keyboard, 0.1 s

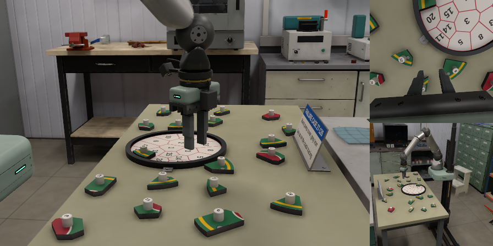R 18 272 794, -1 100 0, 65 0 76, 32. Base. Camera 354, -1 28 96, 100 2 0

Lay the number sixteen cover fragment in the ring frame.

> d17 s15 e2
